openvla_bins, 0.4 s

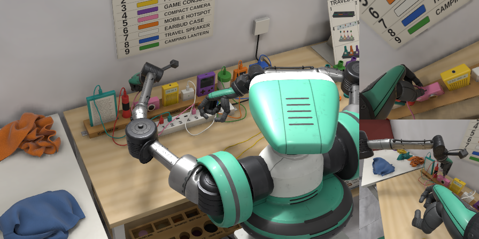R 107 7 1704, -25 95 17, -90 -30 33, 10, tips 18 29 106, 18 65 108, 7 43 74, -10 40 66, -21 39 60. L -128 -99 1917, 5 68 73, 54 60 -59, 0, tips 14 -38 125, 16 -56 126, 7 -44 68, -10 -42 59, -22 -40 54. Base. Camera 1324, 1 -74 -67

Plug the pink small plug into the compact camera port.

128 128 128 128 128 128 28 128 128 128 128 128 128 128 128 128 128 128 128 128 128 128 128 129 130 130 123 131 0 128 127 128 128 128 128 128 128 128 128 128 128 128 128 128 128 128 128
